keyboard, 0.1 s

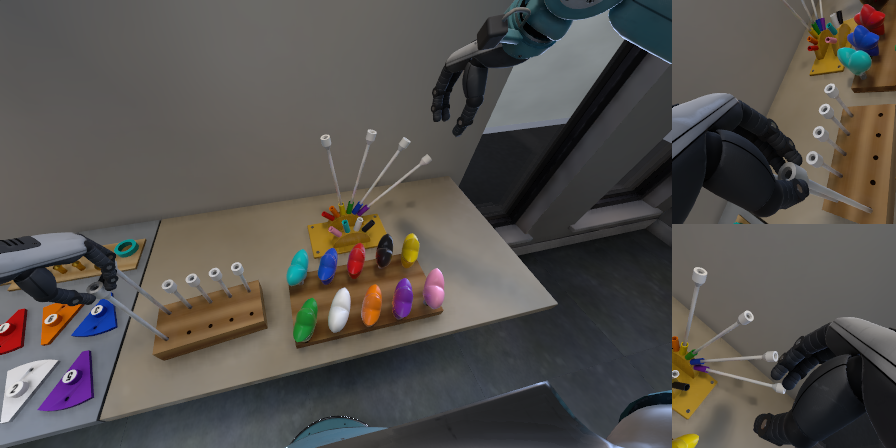R 193 202 418, 0 100 0, -22 0 97, 36, tips 15 21 124, 24 72 125, 7 73 125. L -366 356 189, 0 100 0, -42 0 -91, 12, tips 16 -31 124, 23 -58 125, 6 -60 125. Base. Head -13 48. Camera 624, 0 74 67, 100 0 0

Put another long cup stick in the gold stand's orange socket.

L> r13 x12
